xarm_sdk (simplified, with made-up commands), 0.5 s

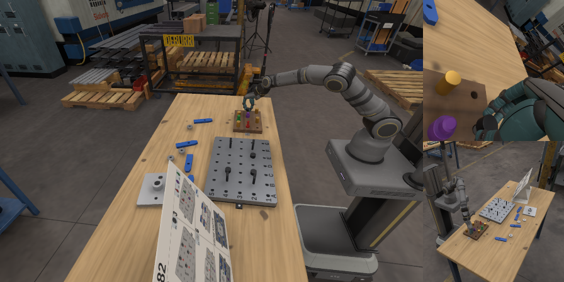R 563 -306 48, 0 0 -100, 75 -66 0, 17, tips 12 25 104, 18 53 106, 3 55 105. Base. Camera 656 762 633, 9 -79 -61, -99 -10 -1
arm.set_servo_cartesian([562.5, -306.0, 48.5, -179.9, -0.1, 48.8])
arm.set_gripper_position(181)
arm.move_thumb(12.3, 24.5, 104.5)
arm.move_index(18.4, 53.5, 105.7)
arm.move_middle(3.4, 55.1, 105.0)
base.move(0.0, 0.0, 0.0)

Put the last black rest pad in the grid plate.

arm.set_servo_cartesian([578.8, -241.9, 127.8, -180.0, -0.1, 57.5])
arm.set_gripper_position(20)
arm.move_thumb(14.2, 36.5, 101.5)
arm.move_index(17.5, 45.0, 103.1)
arm.move_middle(3.5, 53.0, 104.5)
base.move(0.2, 0.2, 0.0)
